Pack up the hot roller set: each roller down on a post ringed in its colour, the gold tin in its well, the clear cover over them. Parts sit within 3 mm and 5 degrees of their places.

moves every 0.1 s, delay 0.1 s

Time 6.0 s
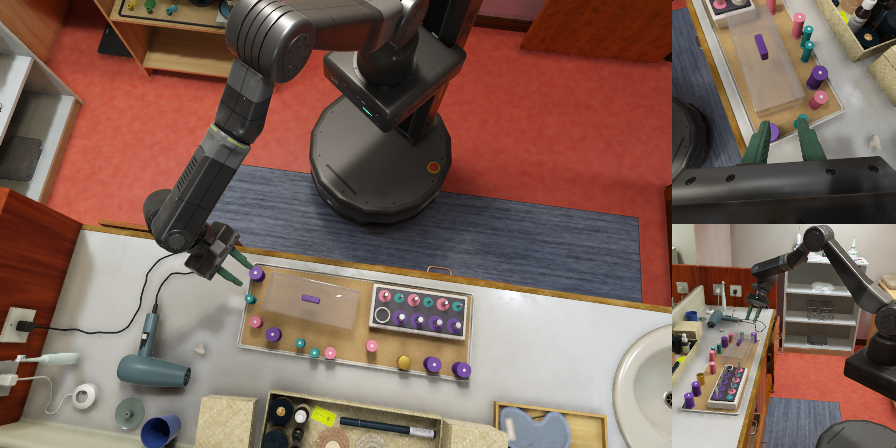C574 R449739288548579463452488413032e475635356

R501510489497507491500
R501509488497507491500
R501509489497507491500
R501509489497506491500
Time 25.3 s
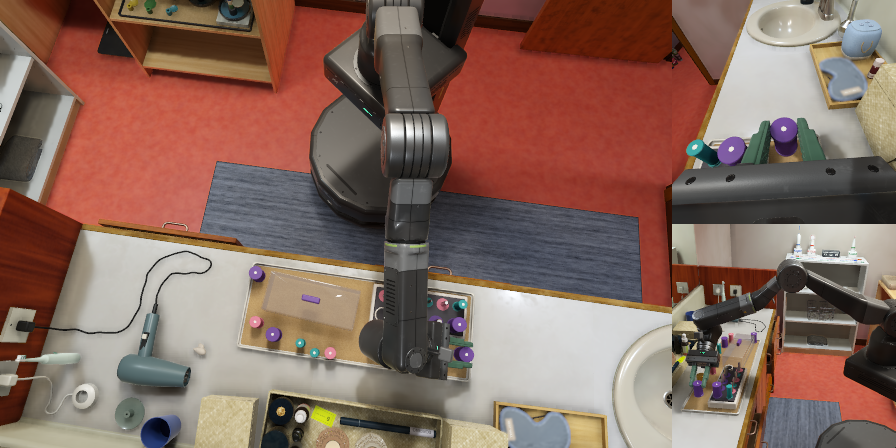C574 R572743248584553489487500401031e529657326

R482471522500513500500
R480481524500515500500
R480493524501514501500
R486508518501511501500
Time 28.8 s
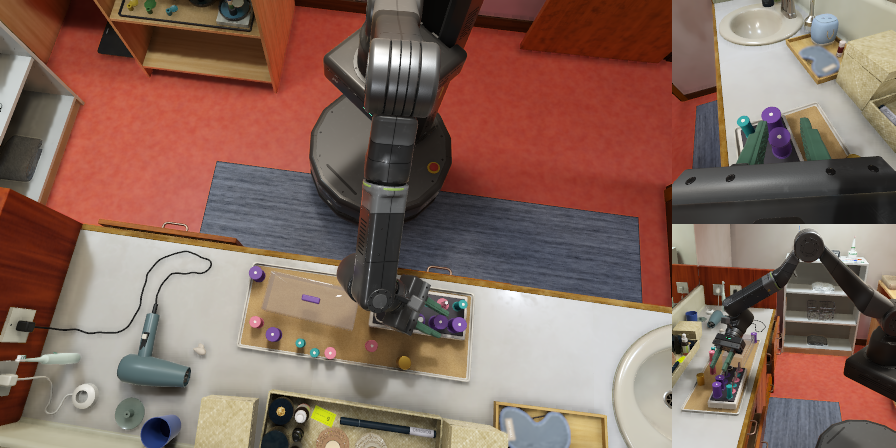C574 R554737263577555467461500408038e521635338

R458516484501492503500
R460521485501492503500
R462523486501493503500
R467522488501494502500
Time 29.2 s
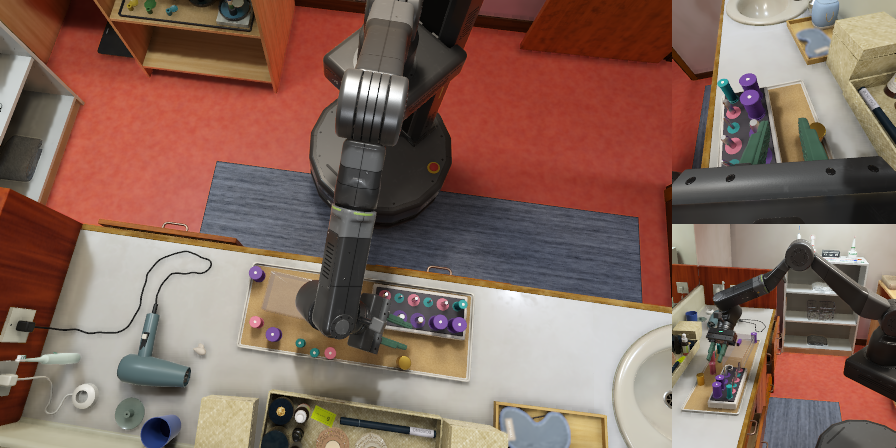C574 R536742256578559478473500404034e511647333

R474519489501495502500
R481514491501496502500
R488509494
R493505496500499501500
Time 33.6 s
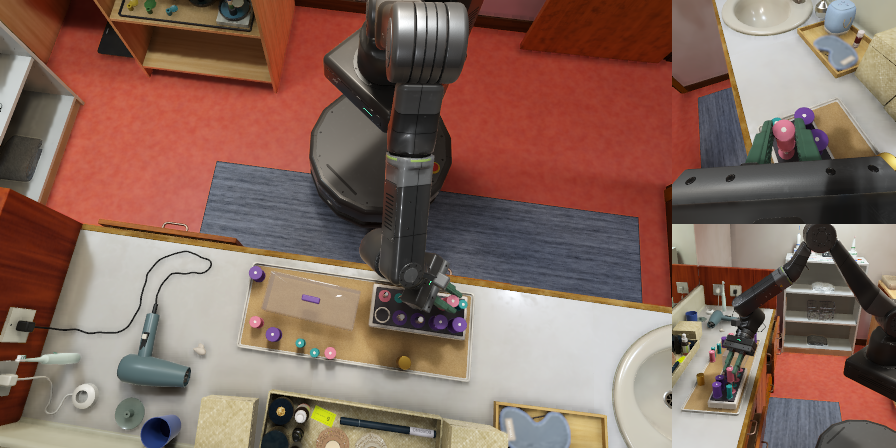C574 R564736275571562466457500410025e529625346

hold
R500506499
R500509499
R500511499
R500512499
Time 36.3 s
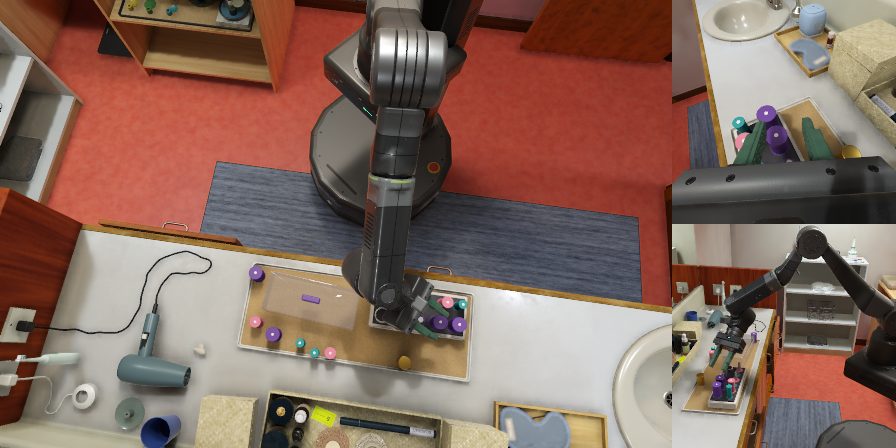C574 R554738260571558460451500413043e523632341

R474523462498506497500
R478523467498505498500
R482523474499504498500
R488518481499503498500
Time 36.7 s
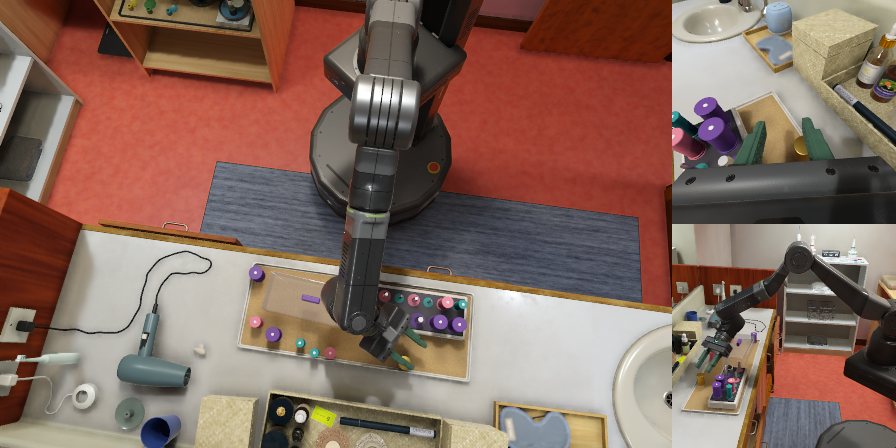C574 R543748246570554453444500417043e517646332

R492513488
R496507494
R499504497
hold
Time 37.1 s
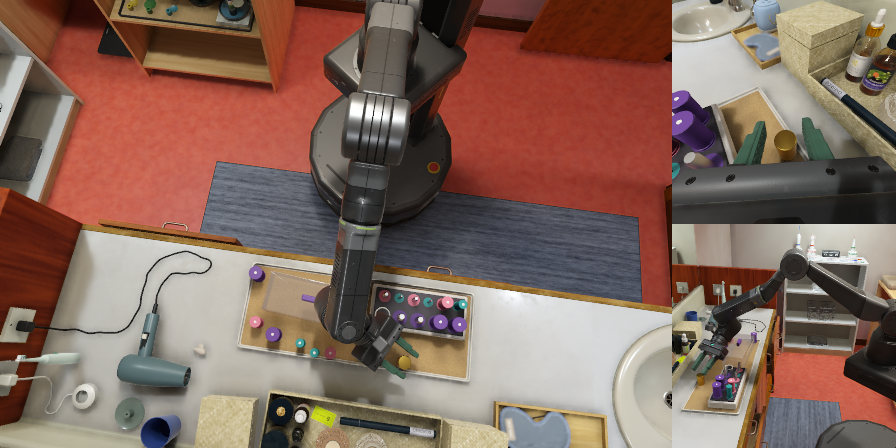C574 R540752242570553452443500418043e514653329

hold
R499508498
R499514498500501500500
R500517498
R500517499
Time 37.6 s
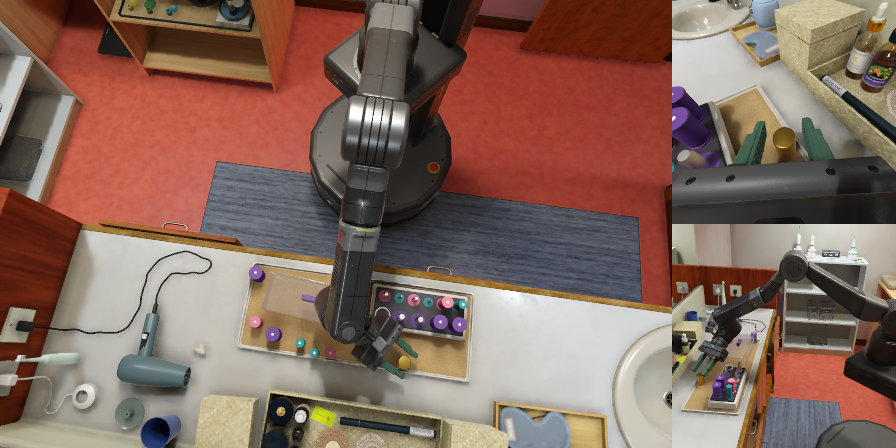C574 R540754241569553451442500418043e514655328

R500514498
R500510498
hold
hold
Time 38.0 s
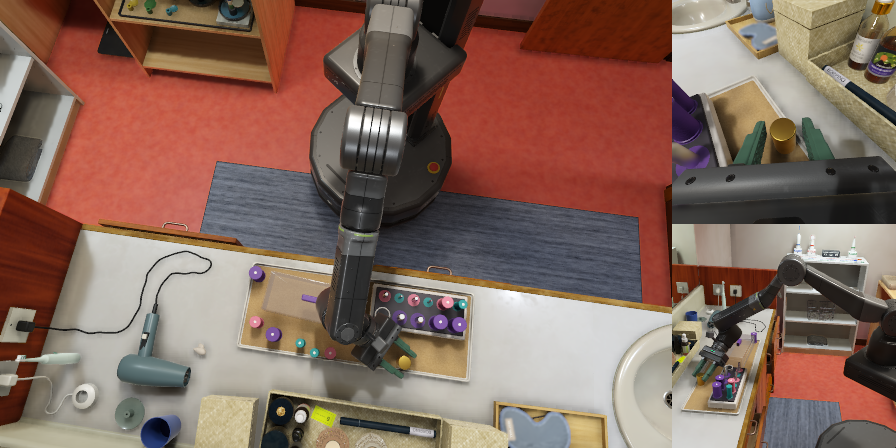C574 R540759241569553451442500418043e514659327

R499502498500500500482
hold
hold
hold
hold
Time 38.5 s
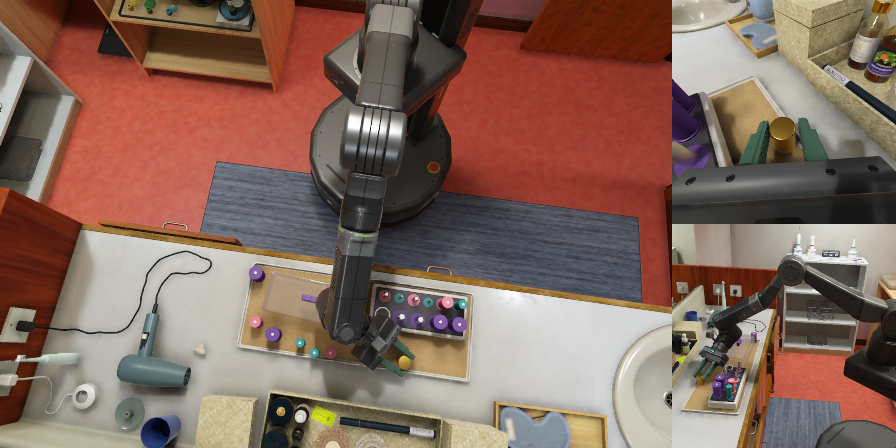C574 R540760241569553451442500418029e514659327

hold
R500501499500500500496
R499495502500499500500
R497488506
R493478514501497500500
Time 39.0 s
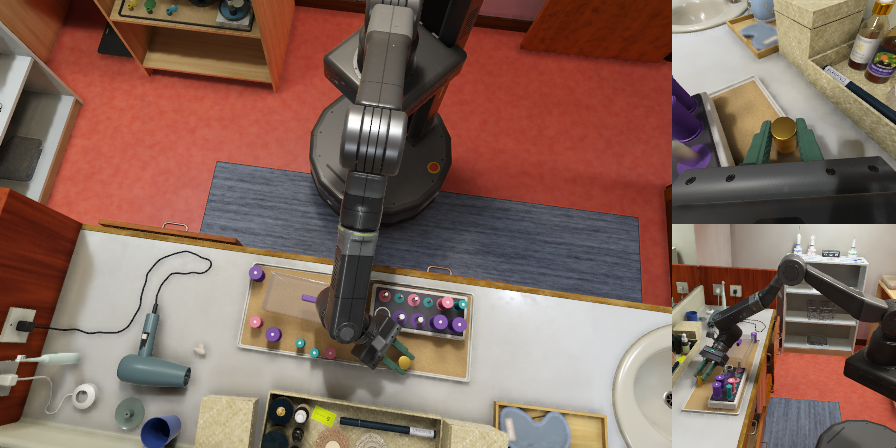C574 R540758242570553451442500418028e514658327

R489472522501495500500
R485472531500493500500
R484477537500492500500
R484489536501493500500
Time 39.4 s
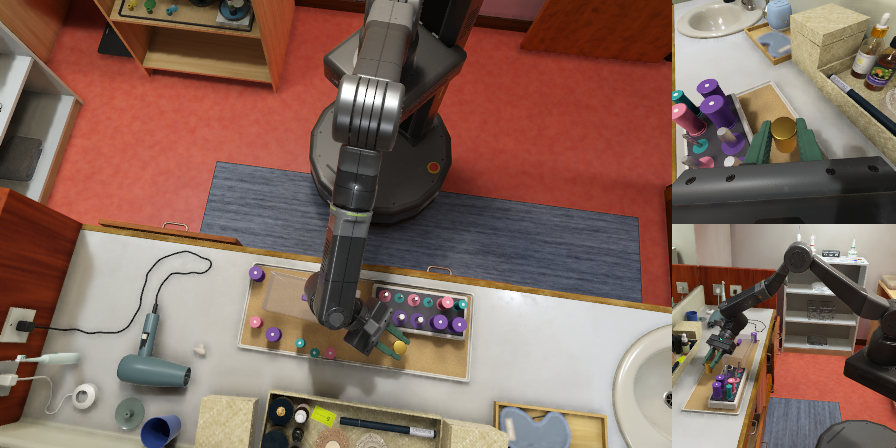C574 R535747252572553456448500415028e510646334

R485501532501493500500
R490508523500495500500
R494510513500497500500
R497507505
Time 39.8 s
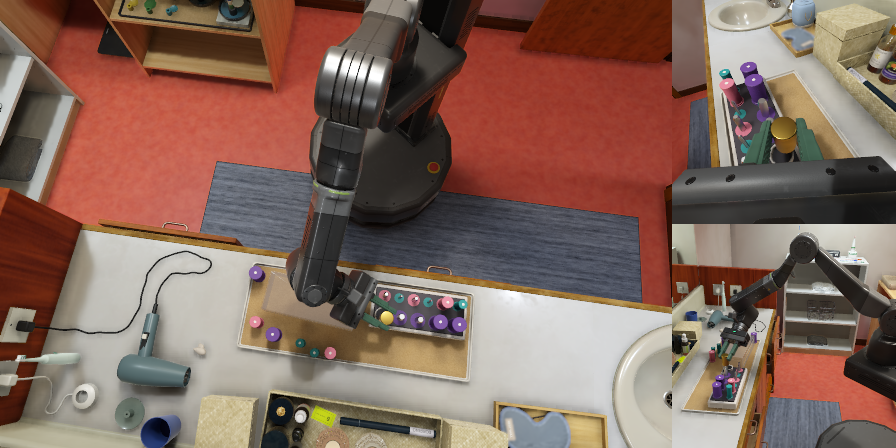C574 R529744267576553462456500410028e505640338

hold
R500502498
hold
R500503498
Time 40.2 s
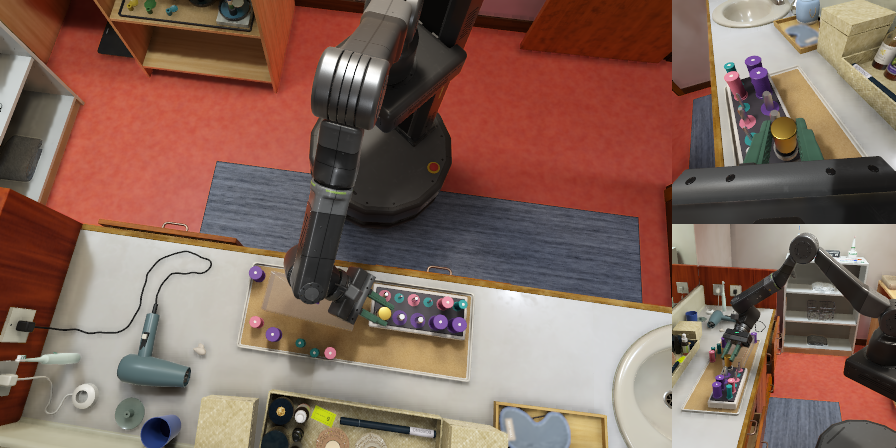C574 R529746268577553464457500410028e504640338

R500506499
R500509499
R500510499
R499509499
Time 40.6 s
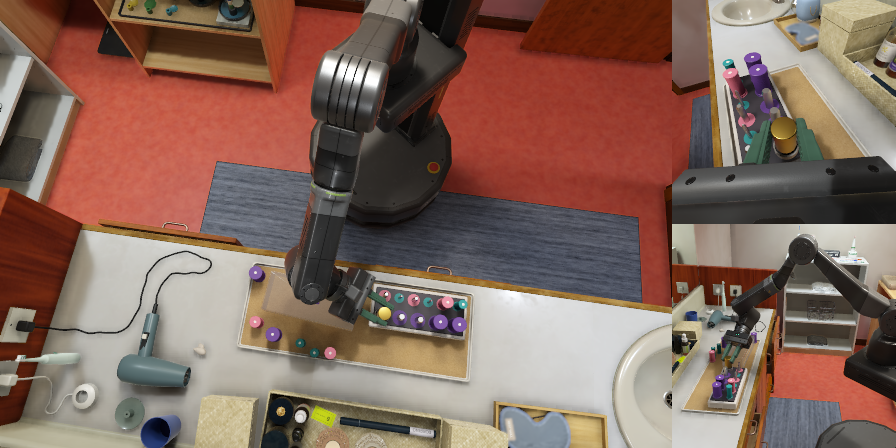C574 R529748268577553464457500410028e504641338

R499508499
R500507498
R500506498
R500505498500500500510
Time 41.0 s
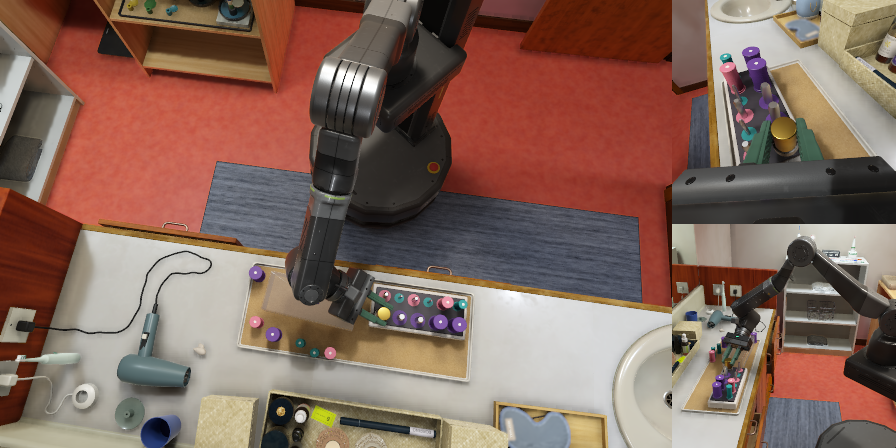C574 R529750268577553464457500410028e504643337

R500504498500500500507
hold
hold
hold
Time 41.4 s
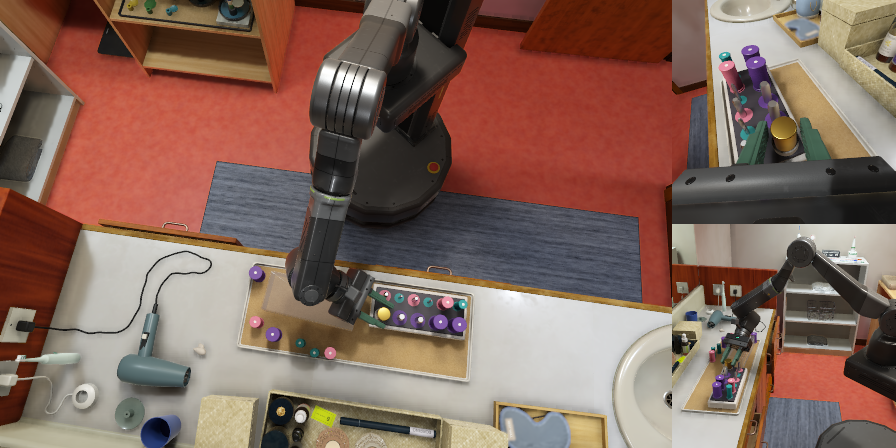C574 R529751268577553463457500410035e504644336

hold
hold
R499502499
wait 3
R500495498
R500487498
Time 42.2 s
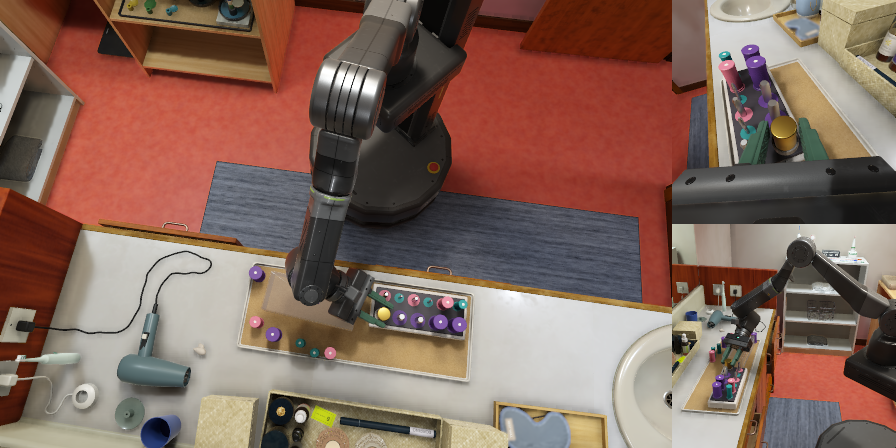C574 R528751268577553463457500410035e504644336

R497478498
R492472496501500500495
R477477491
R463488486500499501500
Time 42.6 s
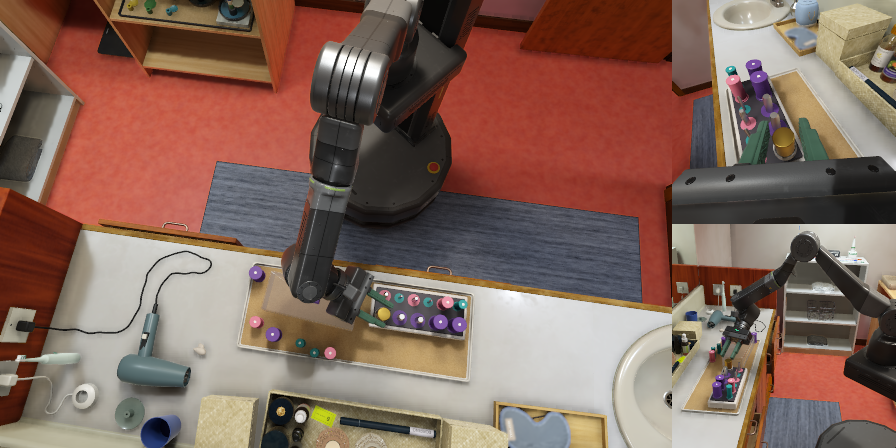C574 R527741268577553464457500410035e504638340

R456500483501499502500
R455507483
R455511483
R456513483500500501500
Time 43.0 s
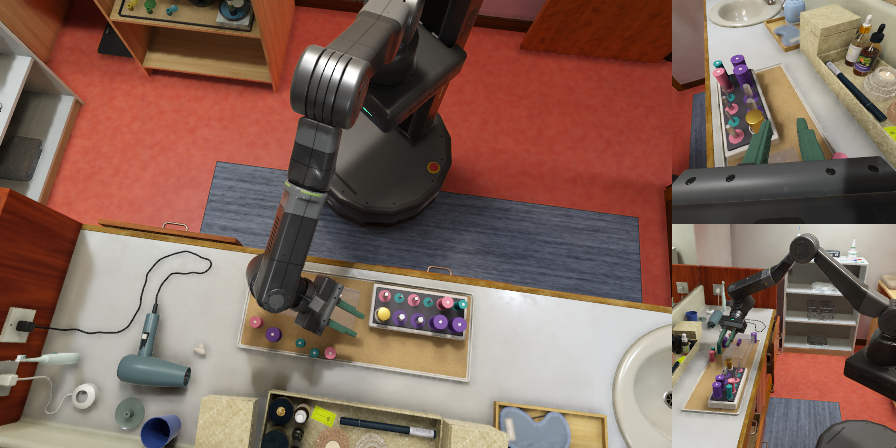C574 R509739262576555465458500409030e496643339

R457516484501500502500
R459518485
R465518487500501501500
R473517489
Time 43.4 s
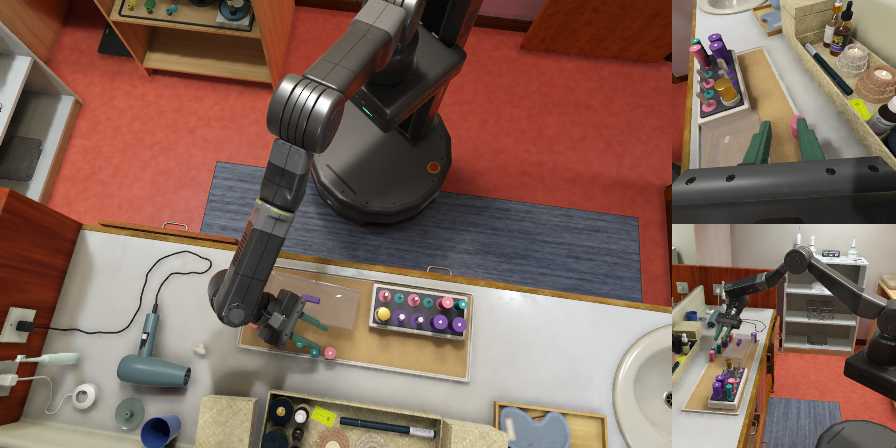C574 R490744255575557466458501409030e486657336

R483514492
R490511495
R495507496
hold
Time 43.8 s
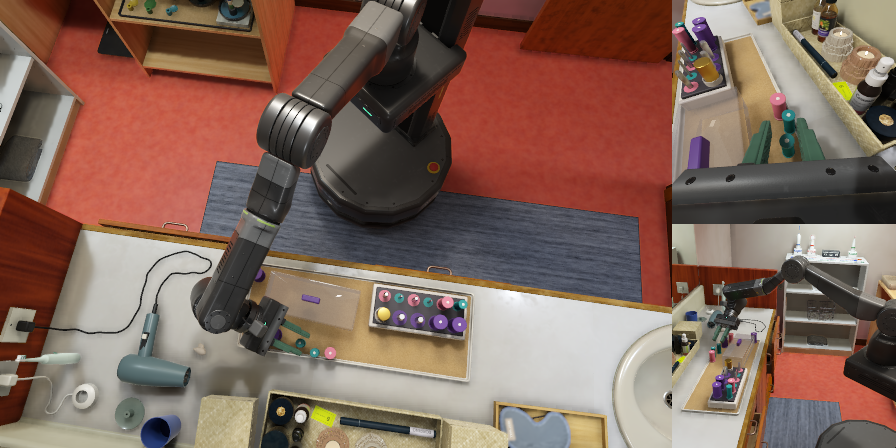C574 R481750252574557465457500410030e482666335

hold
hold
R500505498
R500510498501500501500
R500514498
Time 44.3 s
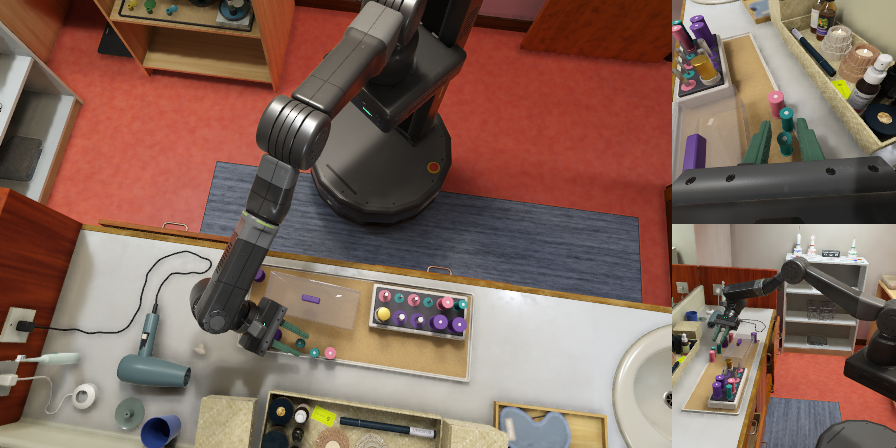C574 R481751252574557465457500410030e481667335

R500515498
R499514499
R499510499
R499505498
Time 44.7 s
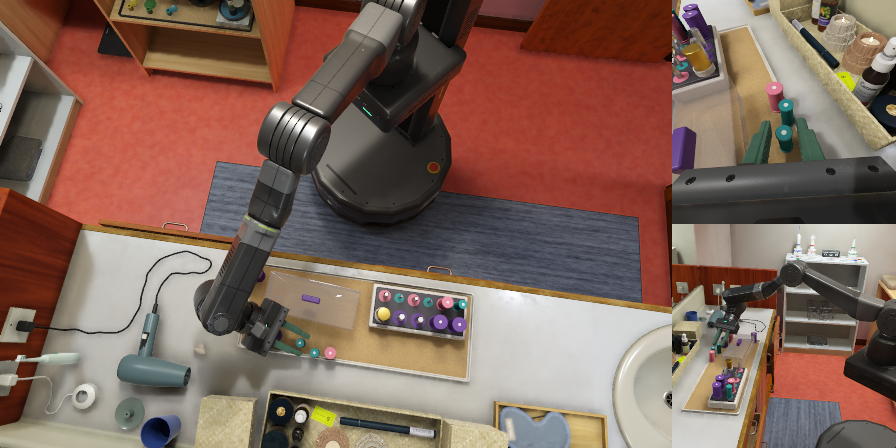C574 R481756252574558465457500410030e481671334

hold
hold
R500502498500500500486
hold
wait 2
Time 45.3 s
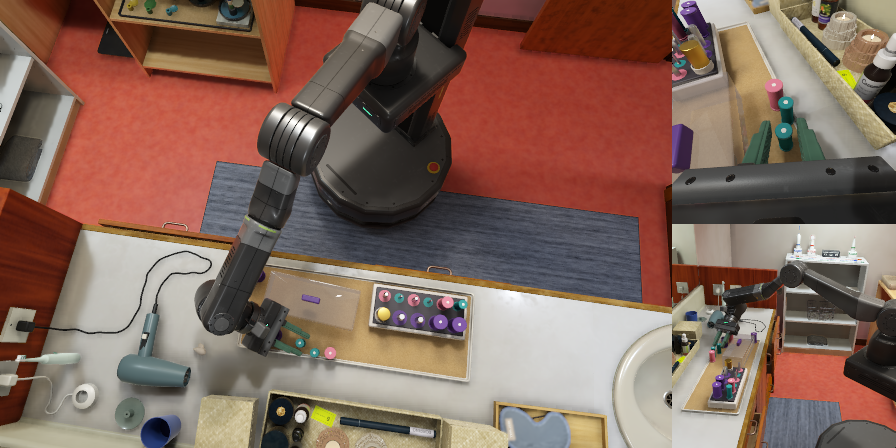C574 R481757252574558465457500410030e481671334

hold
hold
R500501498
R504495500500499500496
R510486502
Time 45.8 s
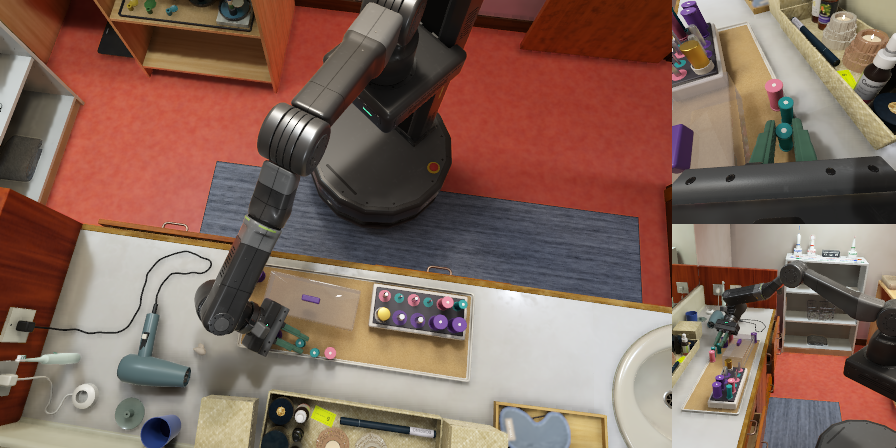C574 R481757252574558465457500410019e481671334

R519477504500499500500
R527470506500498500500
R534468509501497500500
R539470511501497500500
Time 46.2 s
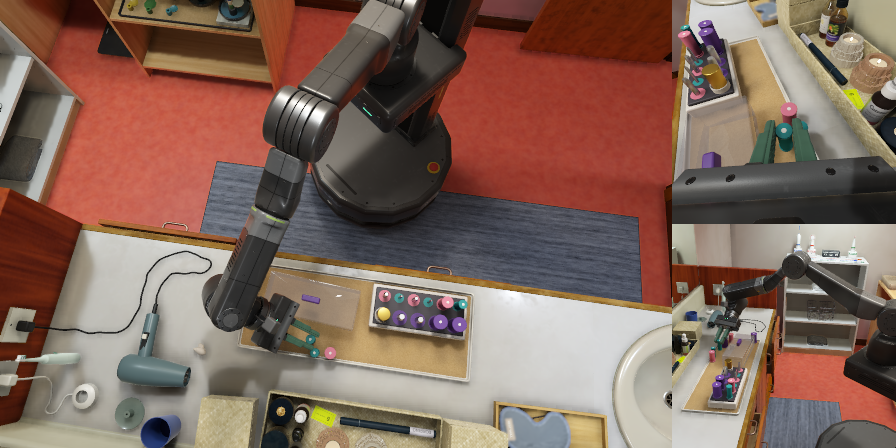C574 R489746255574558466459499409019e486658336

R543475512500497500500
R546481513500496499500
R549486514501496499500
R550491514501496500500
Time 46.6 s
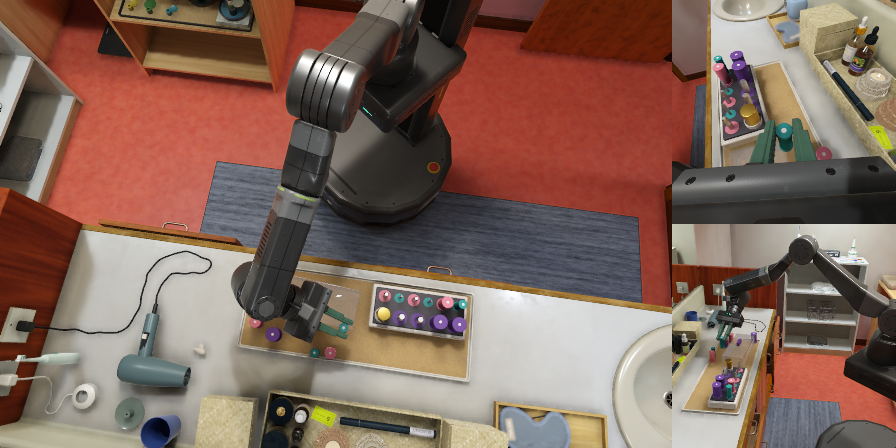C574 R509734261576558470463500407019e497642340

R550496514500496500500
R550500514500496500500
R550504514500497500500
R550507514500497500500
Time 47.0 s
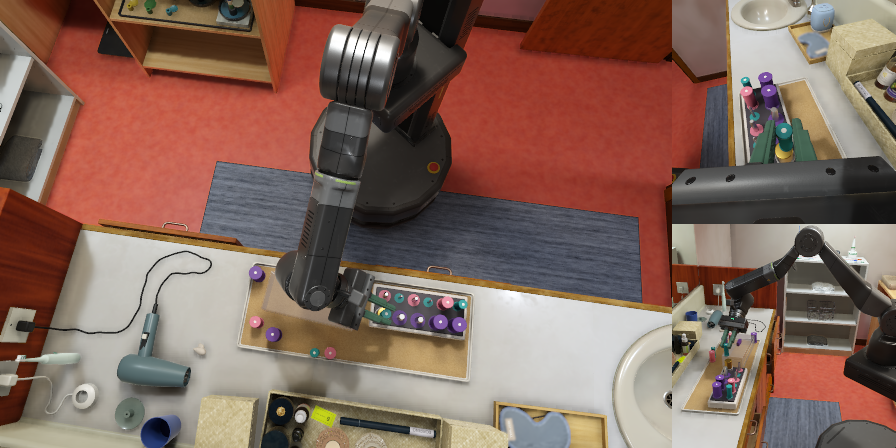C574 R531731268578558474469500405019e509633342

R544510513501497500500
R538512511501497500500
R527510507
R517508503500499499500
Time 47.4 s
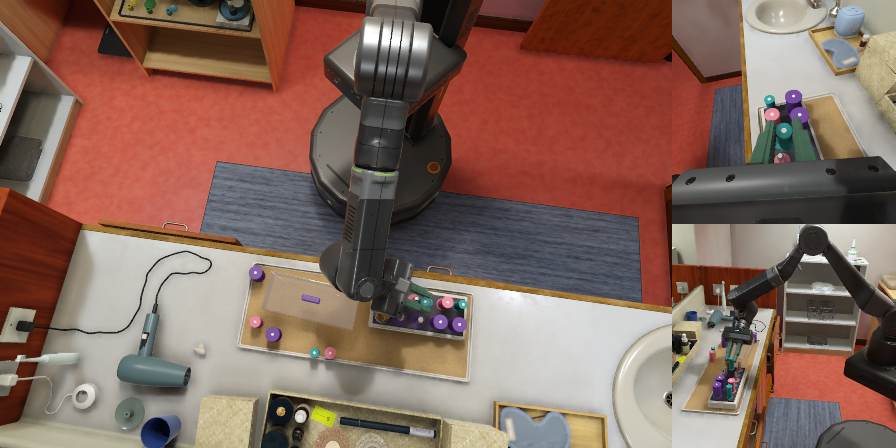C574 R551735275578558478473500404019e519630343

R508505501
R503503499500499500500
hold
hold
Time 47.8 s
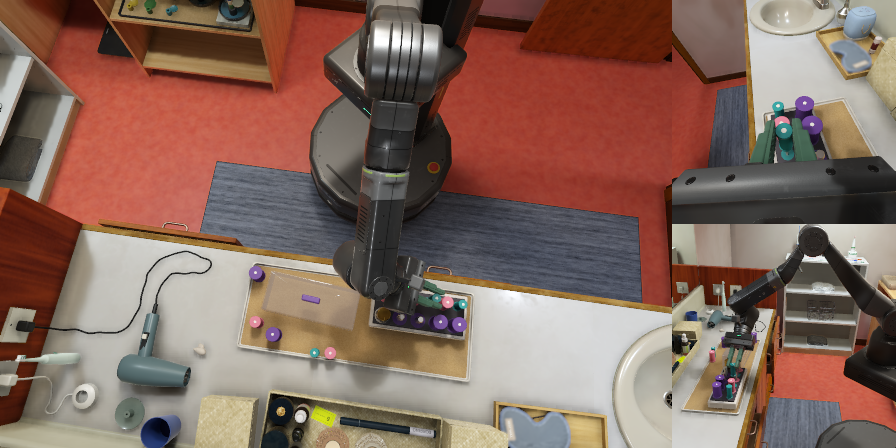C574 R556736276579557479474500403019e521630342

R499505499
R500509499
R500511499
R500512499
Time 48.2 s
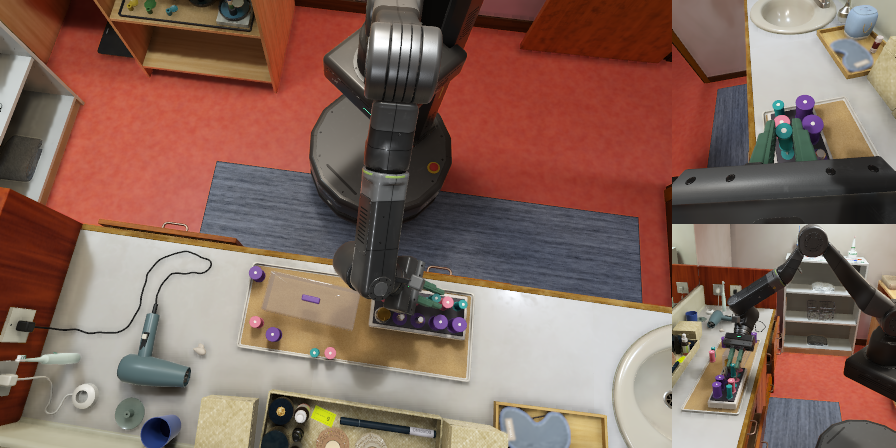C574 R556738276579557479474500403019e521631342

R500513498
R500515498
R500517498
R500518499
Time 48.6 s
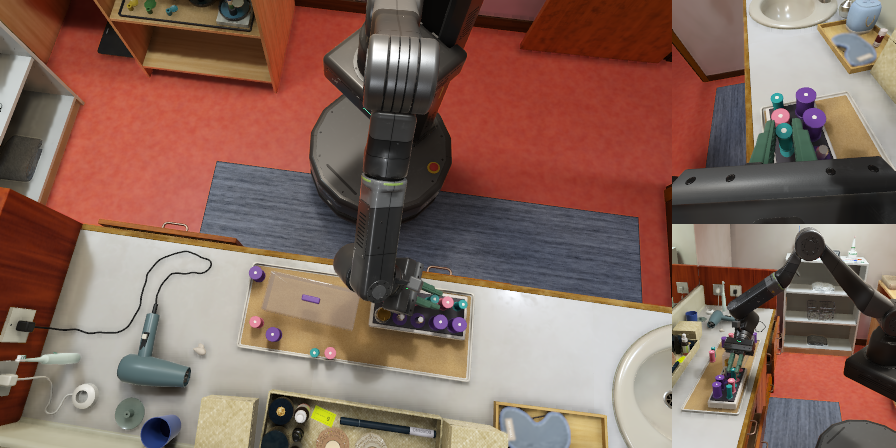C574 R556743276579557479474500403019e521634339

R500514499
R500508498500500500510
R500504498500500500507
hold
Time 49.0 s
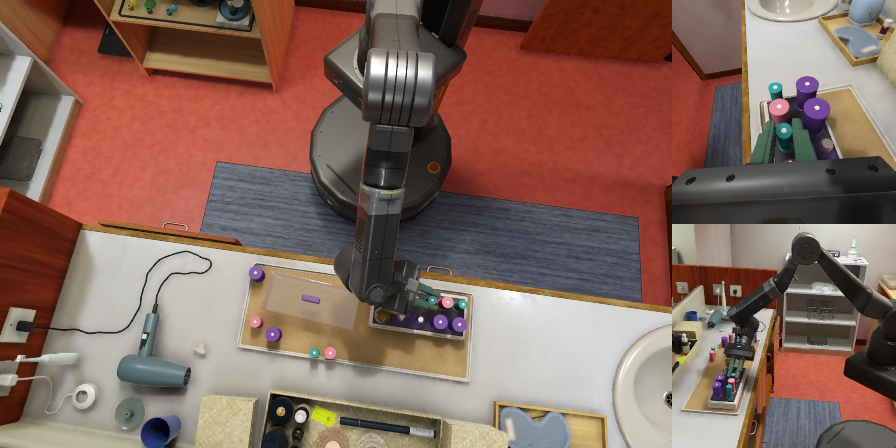C574 R556748276579557479474500403019e521638337

hold
hold
hold
hold
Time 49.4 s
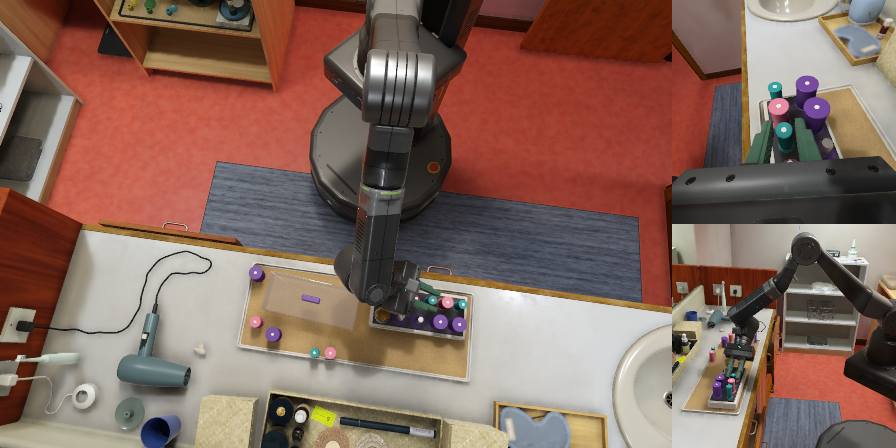C574 R556748276579557479474500403026e521638337

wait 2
R499495499
R498486499500500500518
R493477500500501500500
R485472501500503500500
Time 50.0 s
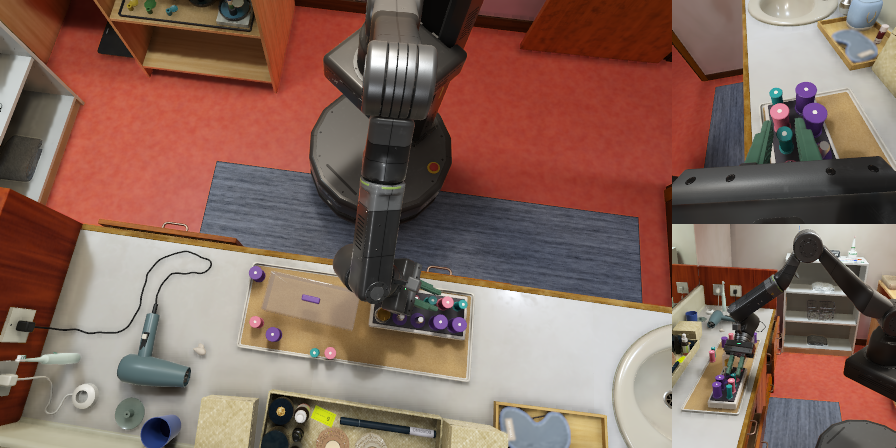C574 R555743277579557479474500403026e521635338

R470477503500505500500
R456488505500506499500
R449496505500507499500
R449499506500507499500
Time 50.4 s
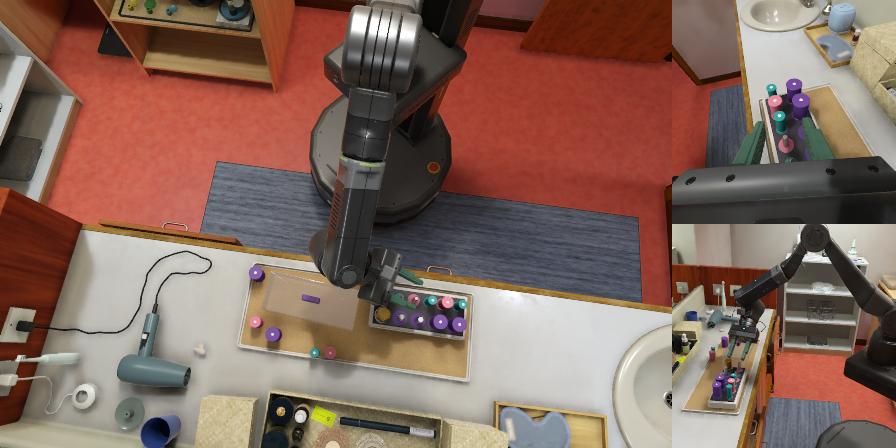C574 R540734279577557472466500406044e514628345

R450502507500507499500
R449504506500508500500
R449505506500508500500
R449506506500507499500
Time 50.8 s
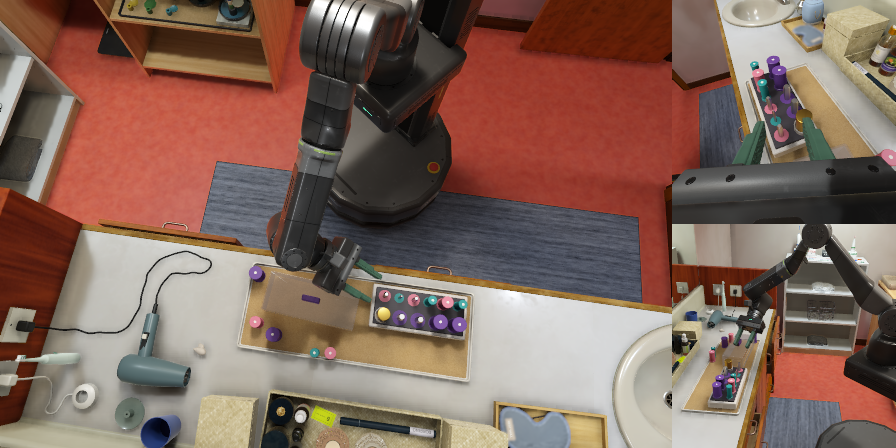C574 R517734282574556463455500411044e501627349

R449507506500507499500
R449508506500508500500
R449509506500508500500
R449510506500507500500
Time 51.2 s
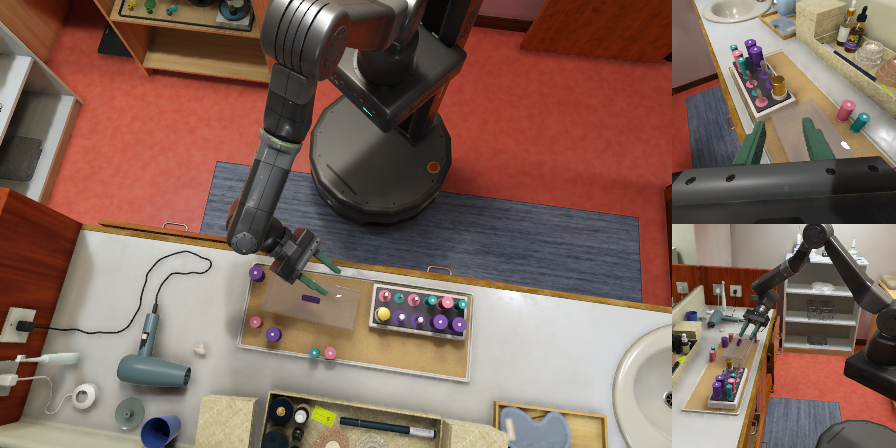C574 R494737285570555454445500416044e489630353

R450511507500507499500
R450512506499508499500
R450514506499508500500
R452515506500507500500
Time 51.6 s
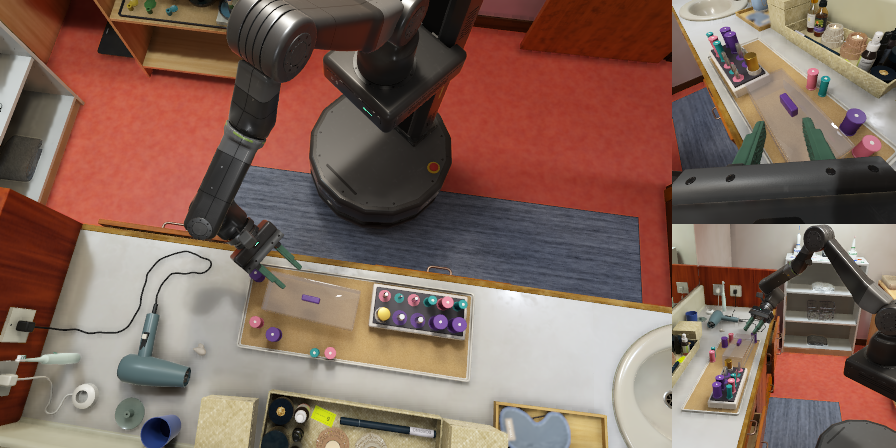C574 R472741289565554446436500423044e476635356

R458517505500506499500
R466518503500505500500
R478516502500503500500
R489513501500502500500
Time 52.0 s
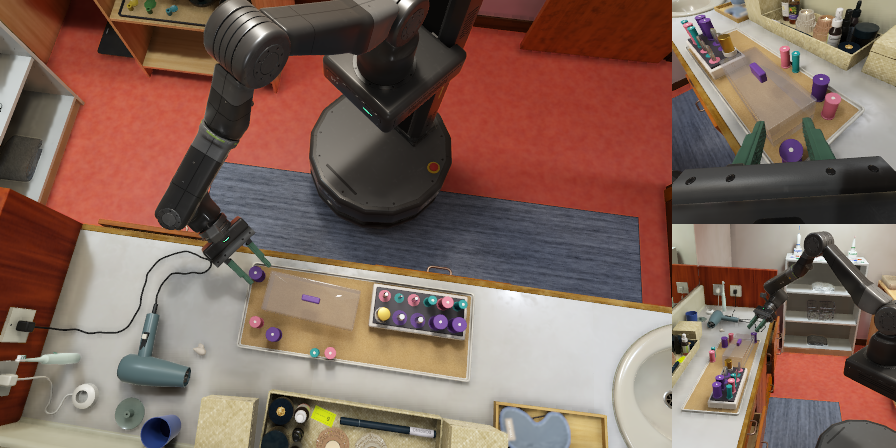C574 R455748291560553441430500429044e465643359

R496508499
hold
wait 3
R499507498
R499513498
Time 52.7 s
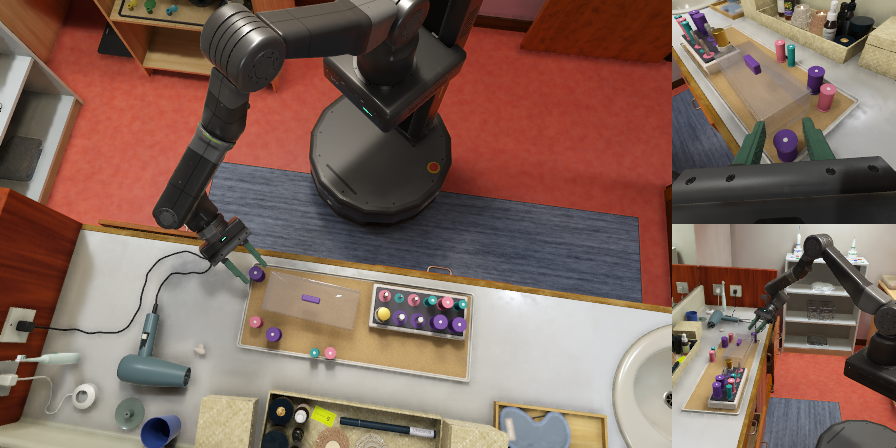C574 R453750291560553440429500430044e463645359

R499516499
R500516499
R500513499
R500509499
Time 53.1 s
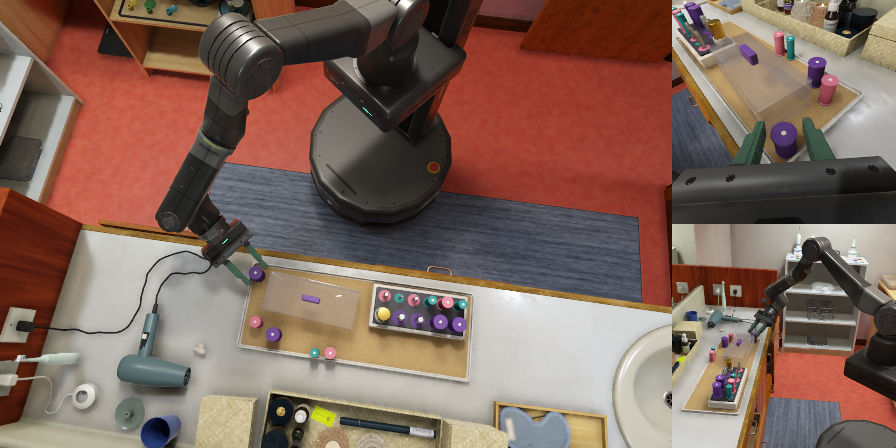C574 R453755291560553440429500430044e461649358

hold
R499503498
R499502498500500500484
hold
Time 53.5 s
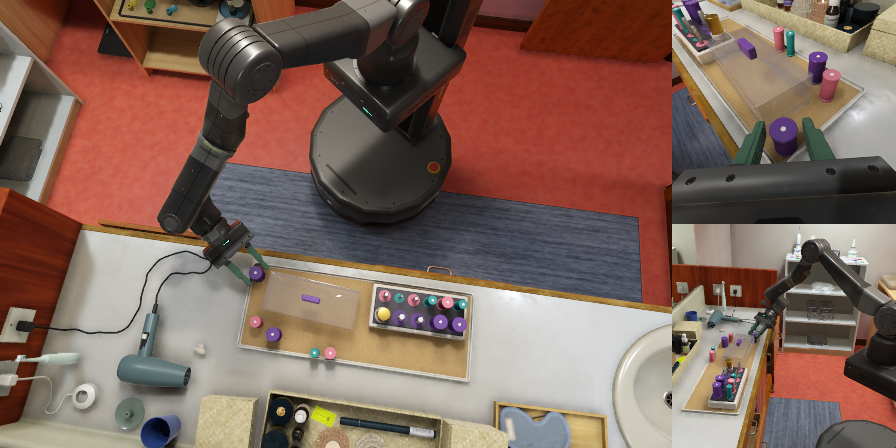C574 R453757291560553440429500430044e461651357

R500502499
hold
R500501499
R500494499501500500497
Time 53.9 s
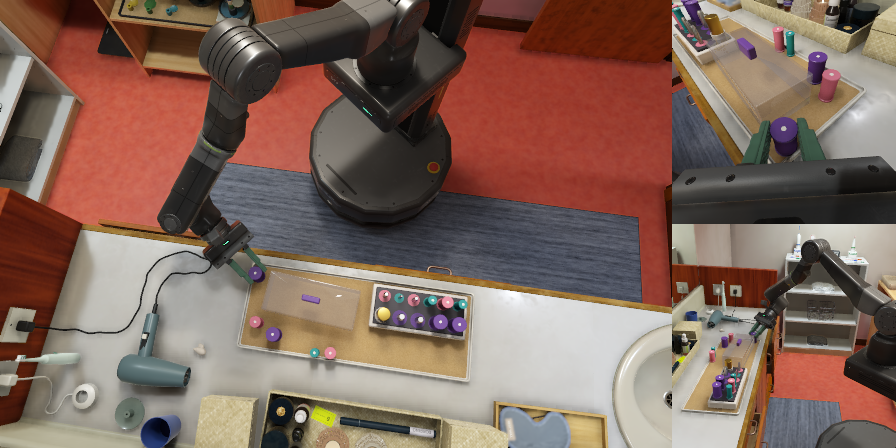C574 R453757291560553440429500430031e461651357

R500485499501500500497
R500472499500500500497
R502462498500500500497
R512460494500499500497
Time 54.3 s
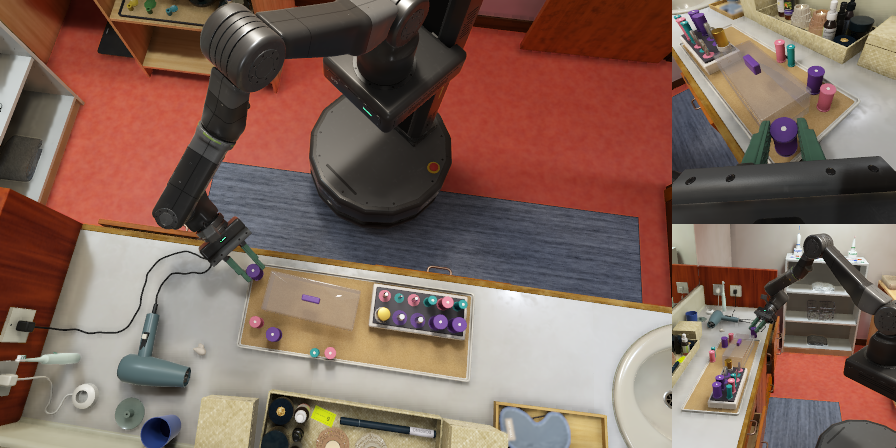C574 R453747291559553440429500430031e463645359

R525464491500498500497
R537473488500498500497
R544483486500498500497
R548492484500497499497
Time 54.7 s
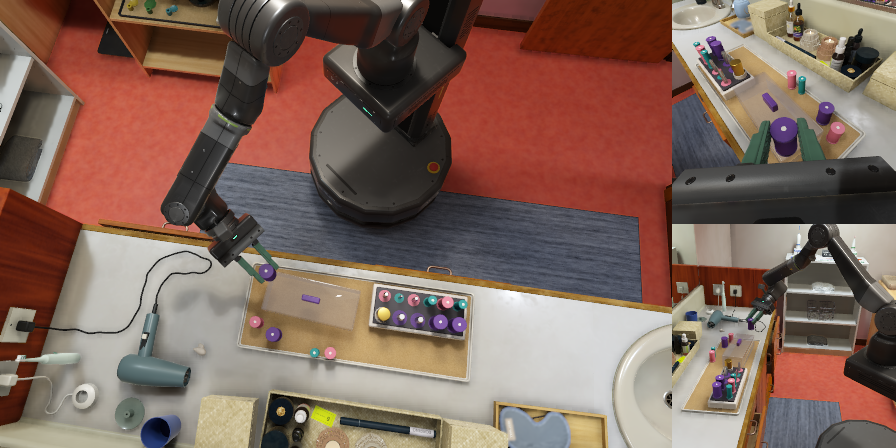C574 R466733288561553441430500428031e473632361

R549496484500497499497
R549499484500497500497
R549501485500497500497
R549504485500498500497
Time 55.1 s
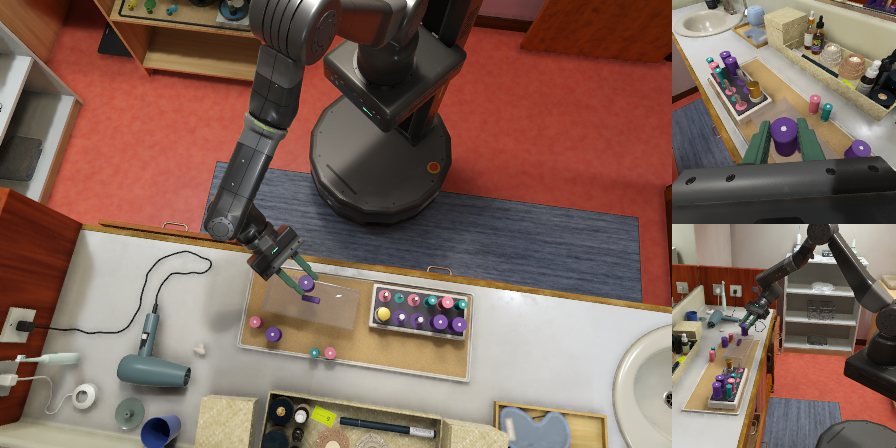C574 R488730282563553444434500425031e485627358

R549504484500498500497
R550505484500497500500
R549507485500497500497
R549508485501497500497
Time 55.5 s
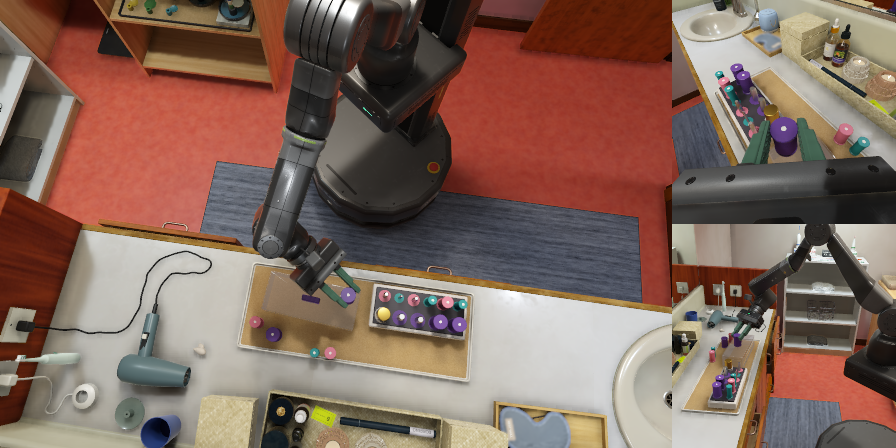C574 R511732275565553446437499423031e497625353

R549508485501497500497
R549507484500497499497
R548508485
R543508486500498500497
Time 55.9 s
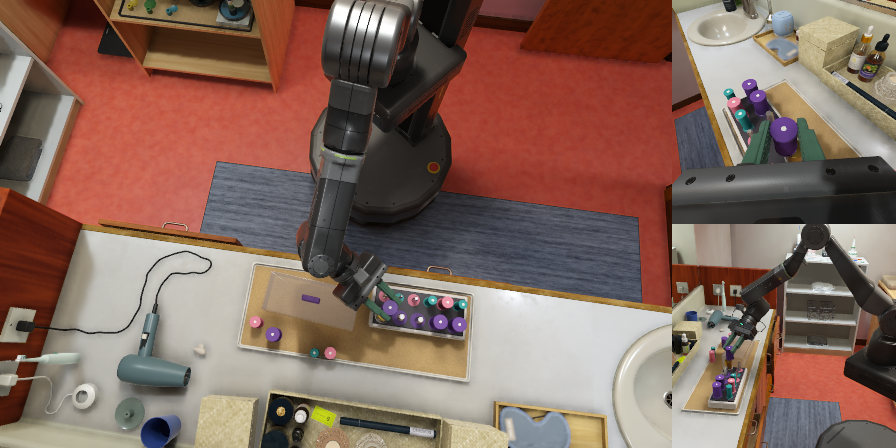C574 R533734269568553449440500420031e508627347

R537507488500498500500
R527505490500498500497
R518503493500499500497
R508502496500500500497
